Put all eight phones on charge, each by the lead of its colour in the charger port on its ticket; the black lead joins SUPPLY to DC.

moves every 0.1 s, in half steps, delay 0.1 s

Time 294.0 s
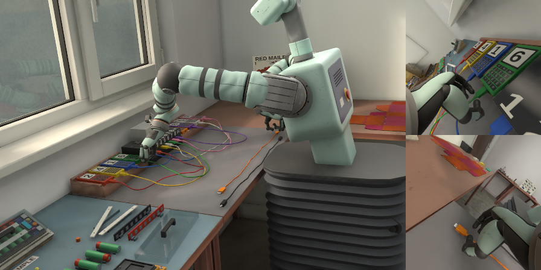C517 R564638687506598517592501460009t515524591i515555591m505536562e592574729 L441632609489599502544503590010t515476590i514445591m505464561e475552567

L534456476503486501500t500498500
L546468468503474501500i500502500
L549482464500468500500
L549492462500464500500e495504480
L549498462500464500500e492514477
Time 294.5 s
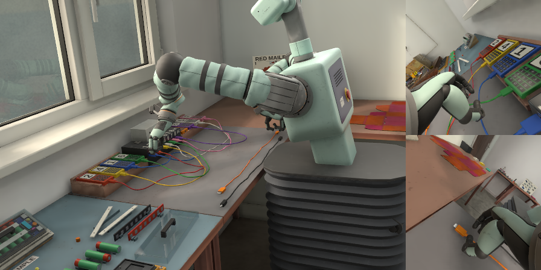C517 R565638687506598517592501460009t515524591i515555591m505536562e592574729 L451623602487599501529502596010t514476590i514444592m505464563e475544561

L549498462500464500500e494510475
L549498462502462499500
L549498464500462500500
L551498464500464500500
L549500462500464500500
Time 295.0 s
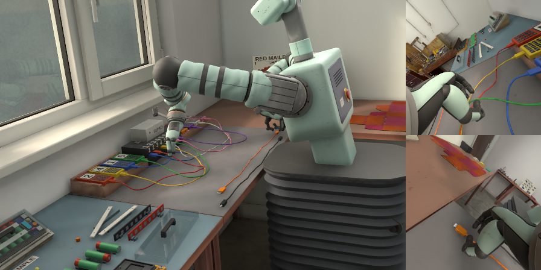C517 R564638687506598517592501460009t515524591i515555591m505536562e592574729 L464622593486599498494501600009t515476590i514445592m505464563e474546553

L549500462500464500500
L549500462500464500500
L549502462500464500500
L549504464500464500500
L549502464501464502500
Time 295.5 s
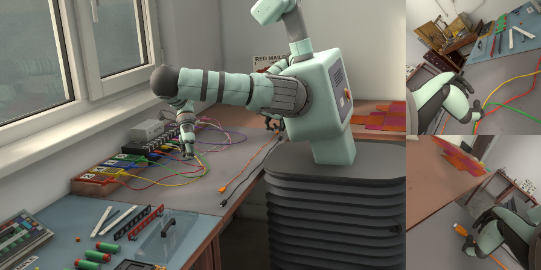C517 R564638687506598517592501460009t515524591i515555591m505536562e592574729 L477623583486599494462500592009t515476590i514445592m505464563e472551543

L547502465501464502500
L547504465500464500500
L549506462500464500500
L547506463498464501500
L547506465498464501500
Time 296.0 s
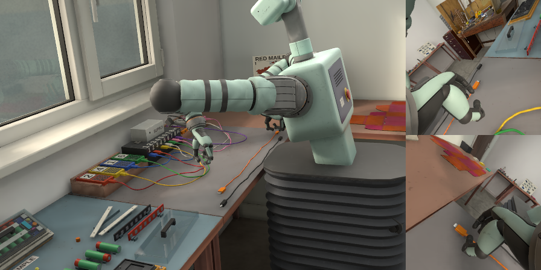C517 R564638687506598517592501460009t515524591i515555591m505536562e592574729 L491624573487599490432499574009t515476590i514445592m505464563e473558529

L547508465500464500500
L547512465500466500500
L542524469500470500500
L535538473498474501500
L520544485500484500500
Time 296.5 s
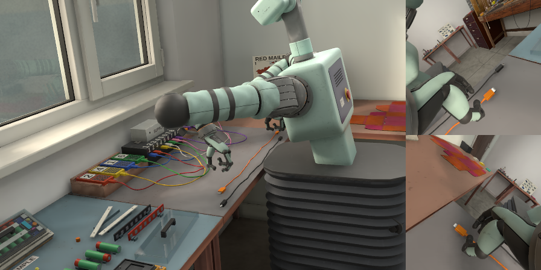C517 R564638686506598517592501460009t515524591i515555591m505536562e592574729 L503629564490598486412498548009t515476590i514445592m505464563e477565516

L507540496
L502526499500500500500
L502512499
hold
hold
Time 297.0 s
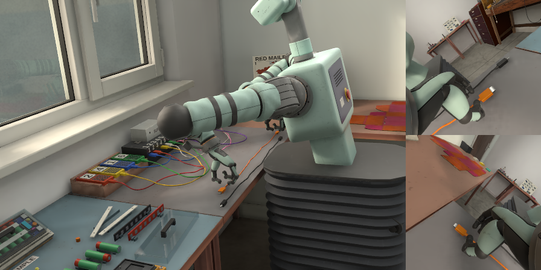C517 R564638687506598517592501460009t515524591i515555591m505536562e592574729 L506638562491598484409499542009t515476590i514445592m505464563e478571514

hold
hold
hold
L503498501
hold
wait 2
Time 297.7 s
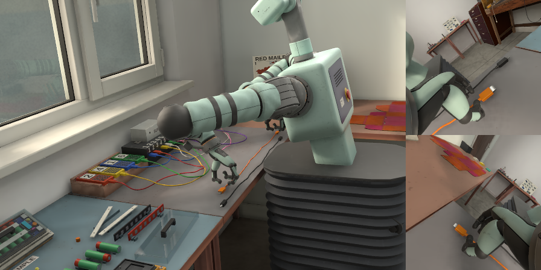C517 R564638686506598517592501460009t515524591i515555591m505536562e592574729 L506638562491598484409498542009t515476590i514445592m505464563e478571514

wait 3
R502508499500504500500 L501508497
R502520499500506500500 L501518497
R502520499 L502518499502502499500
R501514497 L502516499
R501508497 L501508497500500500500
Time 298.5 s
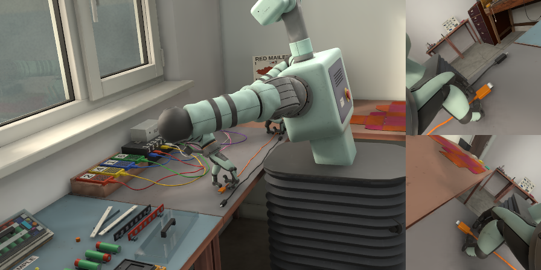C517 R564642687506598517591501458009t515524591i515555591m505536562e593576729 L506642562491599485410499543009t515476590i514445592m505464563e478573515

hold
R502502499t499502499i500497499 Lt500497499i500503499m500500499
Rt500507498i501493498m500500498 Lt500492497i501508497m500500497
Rt501513495i502488495m500500497 Lt501486494i502513494
Rt502521489i504481489 Lt503479488i504520488m500500497
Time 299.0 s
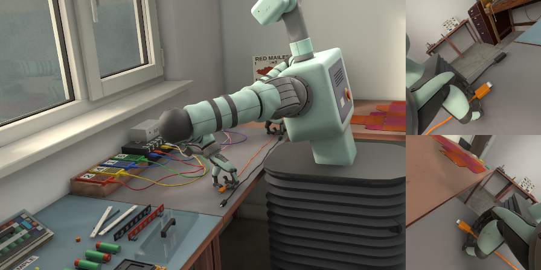C517 R564642686506598517591501458004t515526589i515551590m505536561e592576729 L506642562491598485409499542003t515472588i515449589m505464561e478574515

Rt504525484i505479484m500500497 Lt504477485i505520485m500500497
Rt503521487i504482488m500500497 Lt503481489i504517489
Rt502518489i503484490 Lt502485492i503515492m501500497
Rt502515492i503486492m500500497 L502498499t502488494i503513494
Rt502513493i503487493 Lt501490495i502511495m500500497
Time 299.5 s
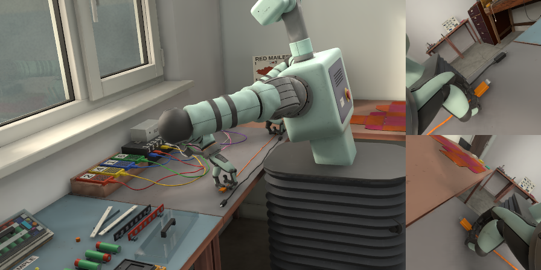C517 R564642686506598517591501458000t516534588i516547589m505536557e592576729 L506642562491598485409499542000t515466588i516454589m505464556e478574515

Rt502516490i503483490m500500498 Lt502486492i503514492
Rt503519486i505481486m500500498 Lt503483489i504517489m500500498
Rt504523482i506478482 Lt504480485i505520485m500499498
Rt504525479i506477479m500501498 Lt504477482i505522482
Ri506476479 Lt505475479i506523479m500499499
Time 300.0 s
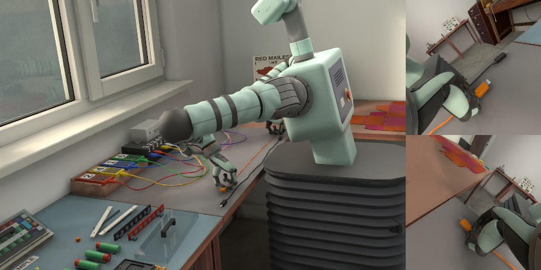C517 R565642686506598517591501458000t515534589i516546590m505536554e592576729 L506642562491598485409499542000t515466589i516454590m505463553e478574515

Rt505526478 Li506524479
Lt505474478
Li506524478
Ri507475477
hold
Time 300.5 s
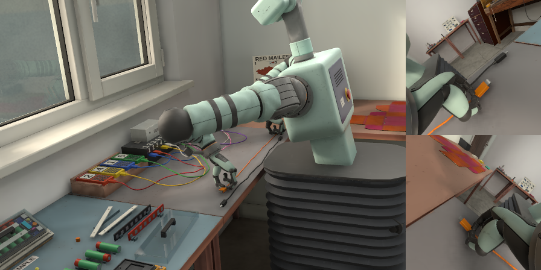C517 R565642686506598516591501458000t515535589i516546591m505537553e592576729 L506642562492598485409499542000t515466589i516454591m505462552e478574515

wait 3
R502498499 L502496499
R501476496500494500500 L503476503500508500500
R497450491500484500500 L503452509500516500500t505475479i506525478
R487438494498476501500t504523480i506477480m500501499 L498440520500524500500t504478483i505523482m500499499
R477442499498470501500t504522482i506478482 L492442532500530500500t504481486i505520485
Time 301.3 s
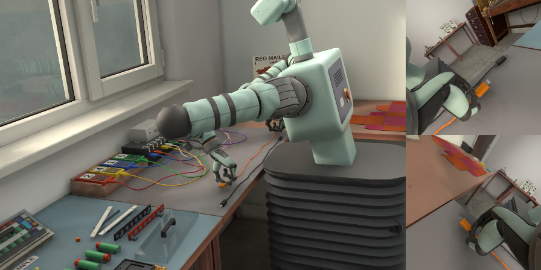C517 R564637686505598517593501463000t515535590i516546591m505537553e591574729 L506637563491598485412499548000t515465590i516454591m505462552e477571517

R467458507500466500500t504524479i506476479 L479460545502534499500t504478483i505522482
R458478514500464500500 L469482553501534497500
R453488518497464499500t504521483i505478483 L466492556499534498500t503481487i504519486
R452492520497466499500t503518487i504481487m500500499 L464494556500534500500t502485490i503516489
R454492520500466500500t502515490i503485490 L464496556502534499500t503484489i504517488
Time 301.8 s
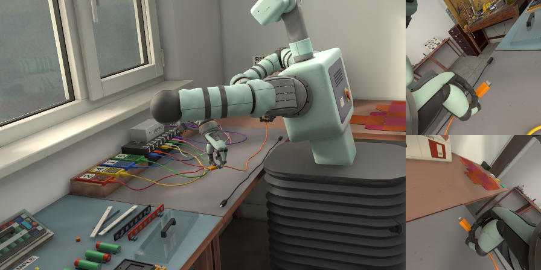C517 R554628688500599516600500494000t515535590i516546592m505538552e580567728 L499628576488599489431500573000t515465591i516454592m505461552e472565534

R454492520501466502500t502516489i503484489 L466496556502534499500
R454490520499466503500m500500501 L466496556502534499500t503481486i504519485m500501501
R454490520498464501500t503518488i504483487 L464496555502534499500t504478483i505521482
R452492520500464500500 L464496556502536499500t505476481i506523480
R454492520500466500500 L464494556502536499500t505474478i506525477
